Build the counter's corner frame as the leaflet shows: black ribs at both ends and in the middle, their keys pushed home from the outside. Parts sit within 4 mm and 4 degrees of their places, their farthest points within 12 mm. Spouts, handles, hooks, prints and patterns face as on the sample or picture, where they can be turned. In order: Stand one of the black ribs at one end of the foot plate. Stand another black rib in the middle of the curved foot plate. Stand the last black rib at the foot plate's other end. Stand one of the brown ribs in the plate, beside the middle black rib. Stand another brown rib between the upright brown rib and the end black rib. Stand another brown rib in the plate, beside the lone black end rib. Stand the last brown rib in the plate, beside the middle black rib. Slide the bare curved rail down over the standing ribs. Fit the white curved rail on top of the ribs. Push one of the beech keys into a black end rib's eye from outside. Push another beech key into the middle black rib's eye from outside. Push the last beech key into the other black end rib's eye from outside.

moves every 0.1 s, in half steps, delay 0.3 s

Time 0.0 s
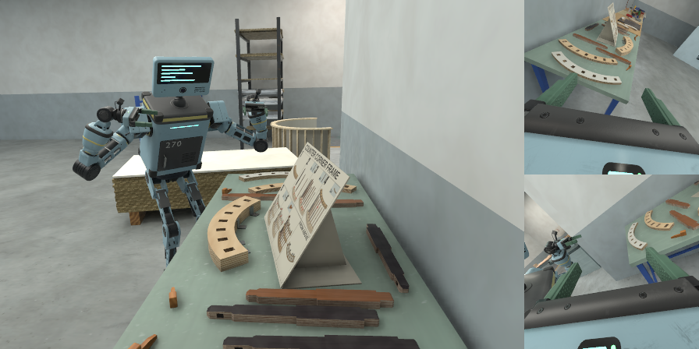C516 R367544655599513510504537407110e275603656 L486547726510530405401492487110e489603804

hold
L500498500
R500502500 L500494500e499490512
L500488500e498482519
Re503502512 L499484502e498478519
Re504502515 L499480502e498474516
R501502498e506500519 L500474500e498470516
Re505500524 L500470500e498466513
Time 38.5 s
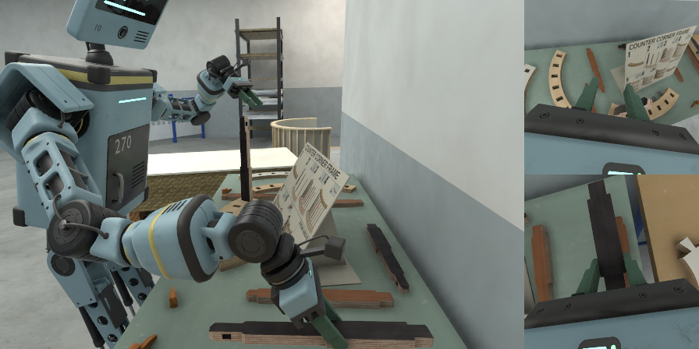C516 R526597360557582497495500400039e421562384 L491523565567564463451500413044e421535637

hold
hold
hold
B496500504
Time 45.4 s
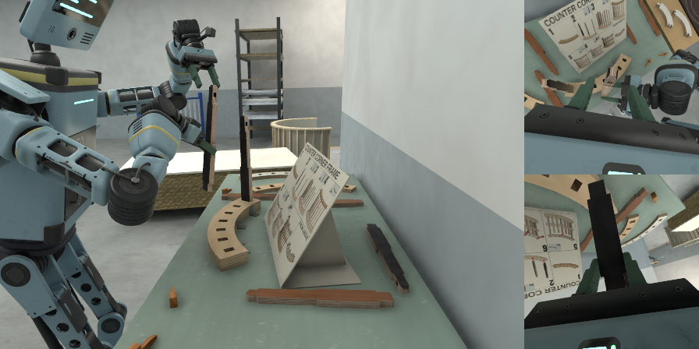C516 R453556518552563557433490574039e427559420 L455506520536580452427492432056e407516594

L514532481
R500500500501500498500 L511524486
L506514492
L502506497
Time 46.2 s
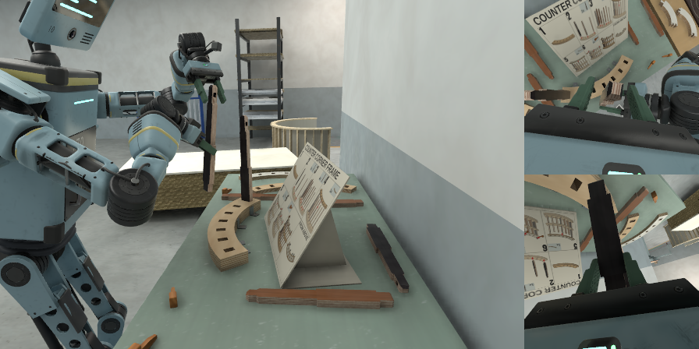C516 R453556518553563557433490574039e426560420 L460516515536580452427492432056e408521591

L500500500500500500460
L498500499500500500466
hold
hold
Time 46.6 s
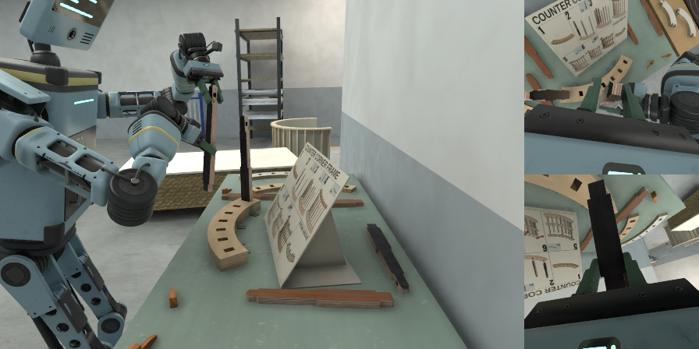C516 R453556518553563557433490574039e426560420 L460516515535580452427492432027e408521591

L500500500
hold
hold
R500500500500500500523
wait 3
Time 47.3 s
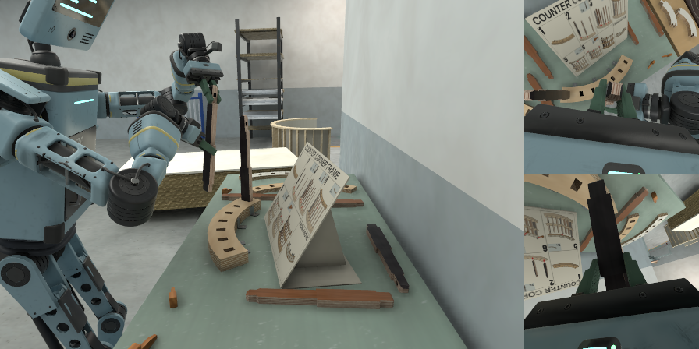C516 R453556518553563557433490574042e426560420 L460516515536580452427492432018e408521591

R497496498
R492490491
R483482482 L498502499503496500500
R474472471 L496504495503490500500
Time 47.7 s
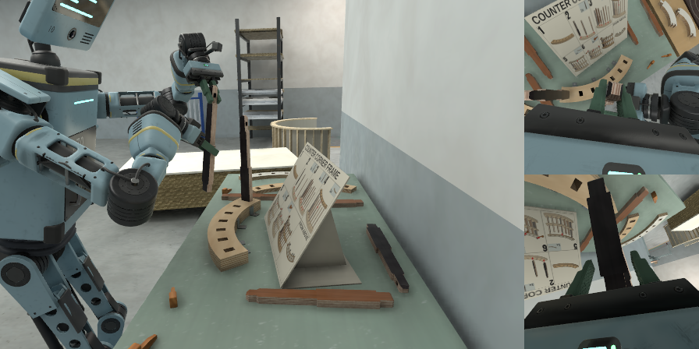C516 R453556518553563557433490573062e426559420 L460516515535580452427492432018e408521591

R471472466505504504500 L494510485501480498500
R472486461510508510500 L491518478504470495500
R479510462518512516500 L488524473505460494500
R488534463526518522500e452552457 L484526471505452494500
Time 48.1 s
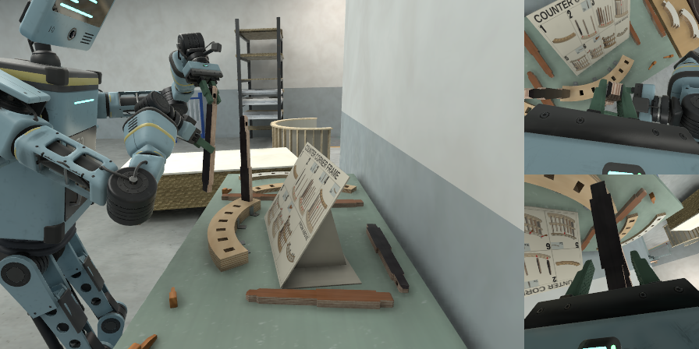C516 R448551513553563557433489574062e427558416 L460516514538581455431493428018e409521590

R495552466531524528538 L484528468503448492500
R500556467536526529500 L484526468502448491500
R502554467537528528500 L493524472500454490500e513476460
R502552467537528528500 L507522478500462490500e507464468
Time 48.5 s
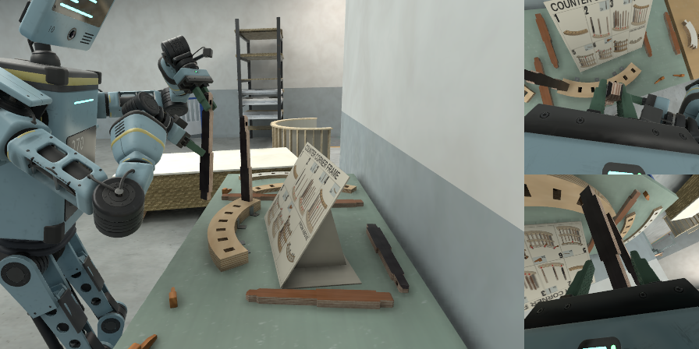C516 R444555505551561561445468577062e417567407 L457522508554580473457498410018e411519585

R504548468538528526500 L525518484500472493500e504464475
R505546466540528527500 L543512490500484497500e503474480
R509548464540526527500 L548512493
R514542465538526526500 L541510496
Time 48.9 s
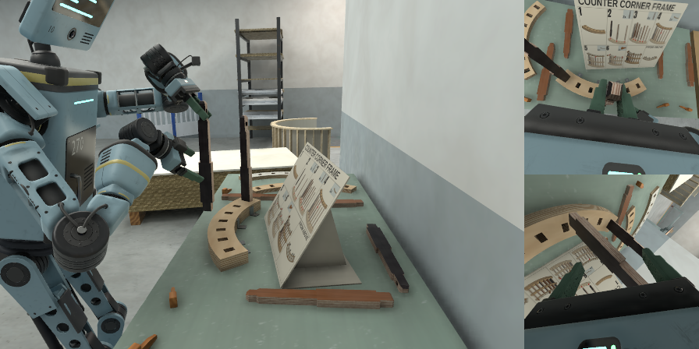C516 R445566498551554567472437573100e400578396 L457527502566575492488500401018e413513577

R519538464540524527500 L527510498
R523536462541524528500e431518486 L513510500
R525534464538522526500e439516492 L504508501
R524530468535518524500e452510494
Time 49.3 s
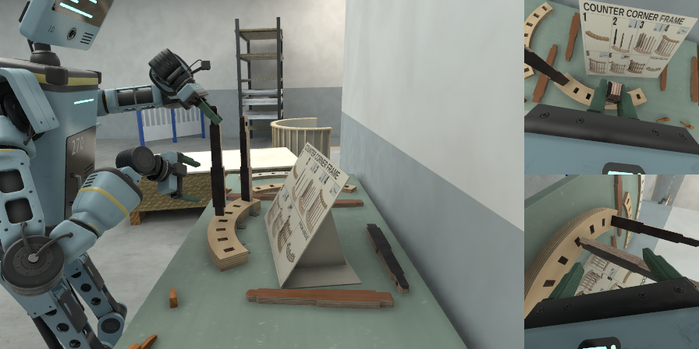C516 R447576490554545571501415553100e382584389 L467530501566575495493500400018e413513574

R519522474528514519500
R512516484518510513500
R507510490510504507500
R502504497503502502500
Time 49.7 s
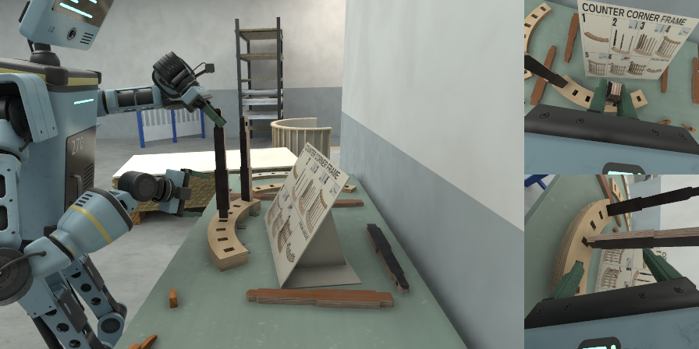C516 R453583483557536574525407525100e371586387 L468531501567575495493500400018e413513574

hold
hold
hold
L498500499
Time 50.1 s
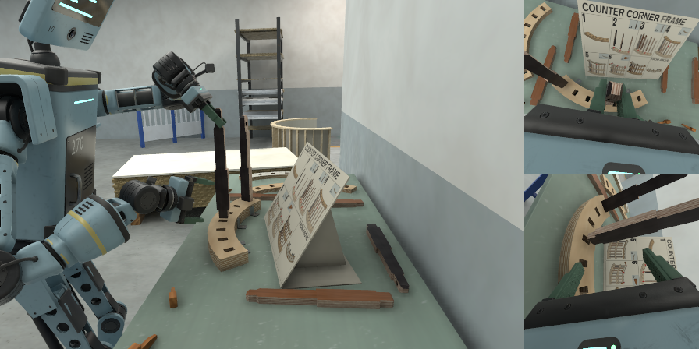C516 R454584481558534574531407518100e370587387 L468531501566575495493500400018e413514574

hold
L497502500
L496504502
L498506503
L499506502
L497508500
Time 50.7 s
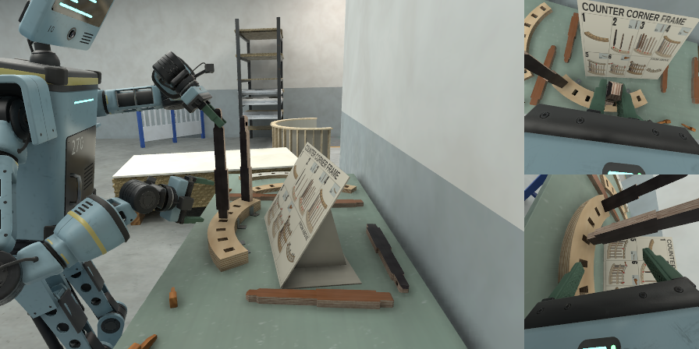C516 R454584481558534574530407519100e370587387 L467532501566575495493500400018e413514575

L497510500
L497512500
L500512500
L500512500
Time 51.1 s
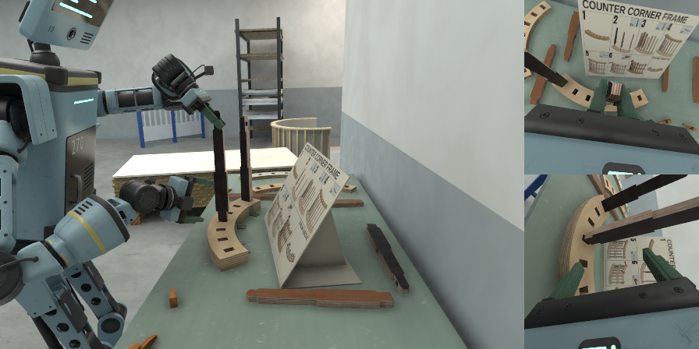C516 R454584481558534574530407519100e370587387 L467534501566575495493500400018e413515575

L500510500
L500508500500500500500
hold
R501500498
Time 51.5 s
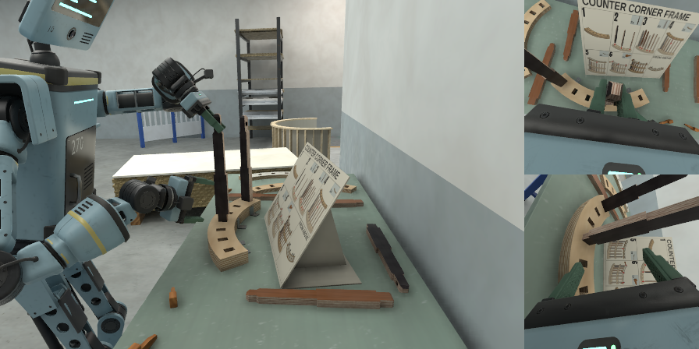C516 R454584481558534574530407519100e370587387 L467536501567574495493500400018e413516576

hold
hold
L500510500
L500516500
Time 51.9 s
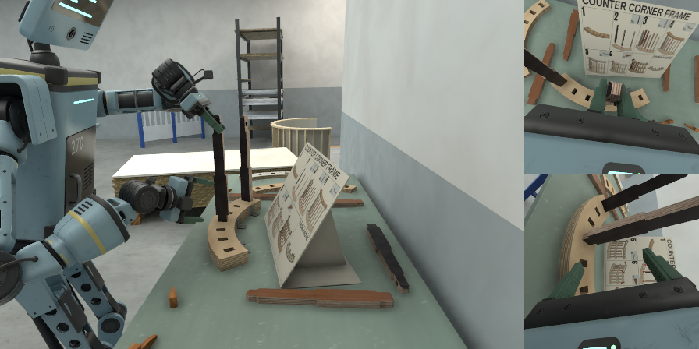C516 R454584481558534574530407519100e370587387 L467536501567574495492500400018e413516576

L500524500
L500530500
L500534500
L501536498
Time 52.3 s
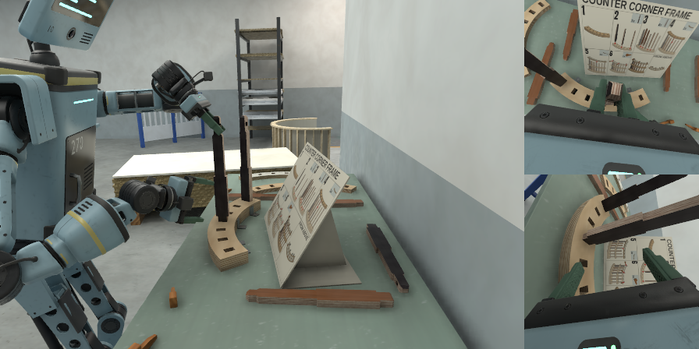C516 R454584481558534574530407519100e370587387 L466538501567574495493500400018e413518576

L503530500
L500526500
L502528501
L503528500
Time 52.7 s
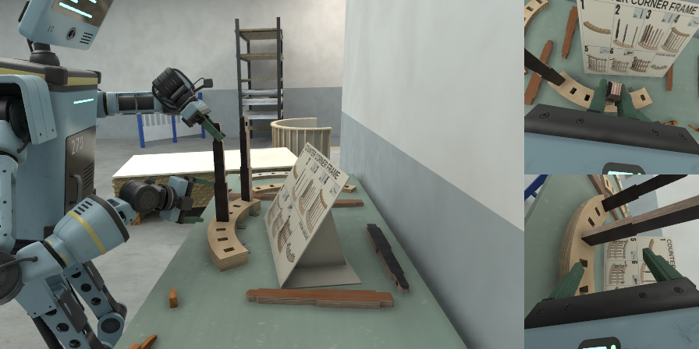C516 R454584481558534574530407519100e370587387 L466542501567574495493500400018e413520576

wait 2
L503522500
L503516500
L503510500
L503504500500500503526
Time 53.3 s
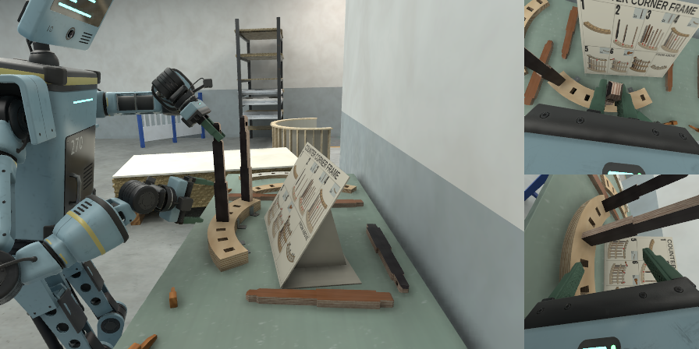C516 R453585481558534574531407519100e370587387 L466542501568574495493500400018e413520577

L501502498
hold
hold
hold
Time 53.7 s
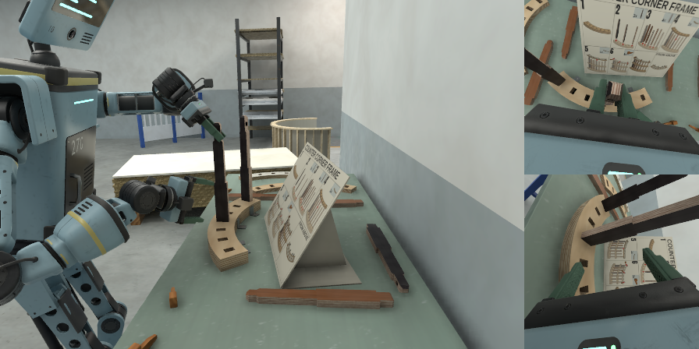C516 R454585481558534574531407519100e370587387 L467542501567574495493500400032e413520576

hold
hold
hold
L500502500
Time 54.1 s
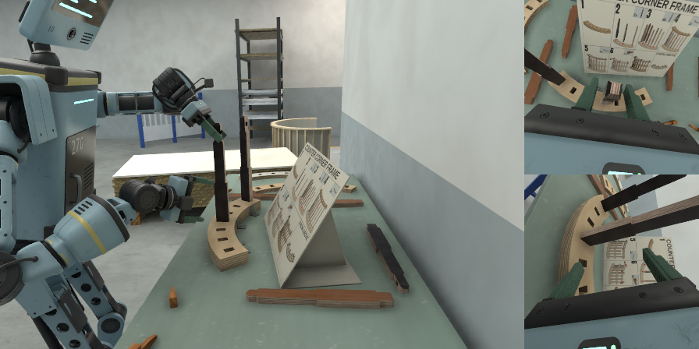C516 R454584481558534574530407519100e370587387 L467542501567574495493500400044e413520576

L502504501
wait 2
L500500500
hold
R500498497 L497496500
R501494488 L492490501
R504486475500500500460 L482476501498500499500
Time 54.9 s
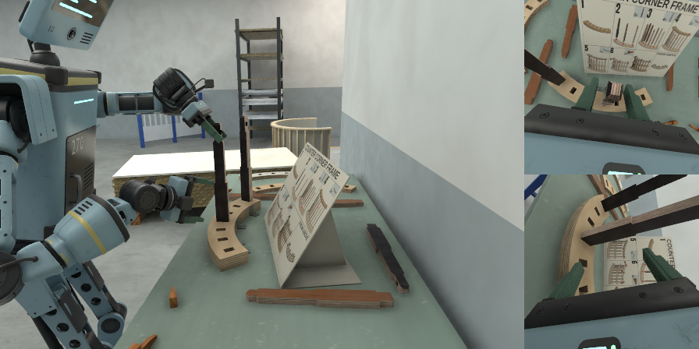C516 R454584481558534574530407519100e370587387 L467542501567574495493500400044e413520576

R506478462500500500460 L473460502500500497500
R508470449500500500464 L470446503500502497500
R511466438 L472434501500504497500
R512464437 L477430500501508496500
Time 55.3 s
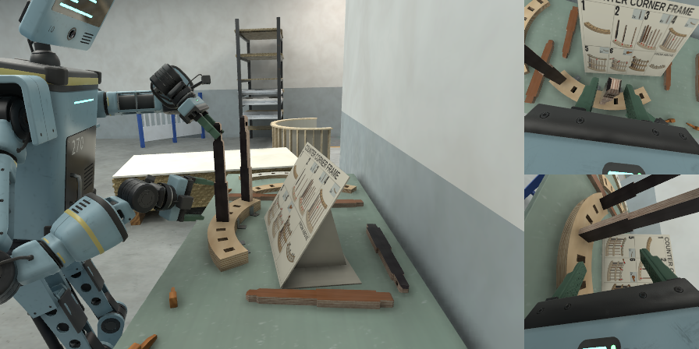C516 R455581476558534574530407519078e370583382 L463537501567574495492500400044e413517577

R509470444 L488434499500510493500
R507476458 L496446499498508493500
R506484472 L498464499498506496500
R504492485 L501478498500504497500
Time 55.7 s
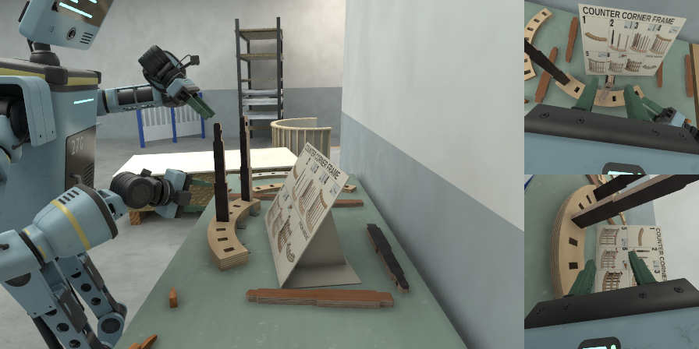C516 R457574463558534574530407519056e371570370 L458522501570571491487500401044e412510578

R502498494
L500500500
hold
hold
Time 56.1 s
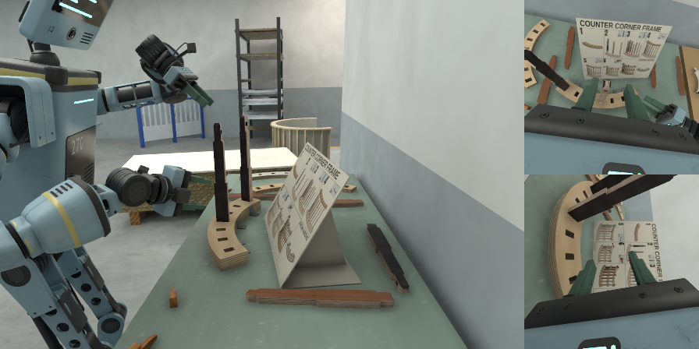C516 R458571459558534574531407519056e370565366 L458516501571569488484500401044e412507579

B500499501
B500497505
R500500500 B499493510
B499489515
B498486519
B498483524
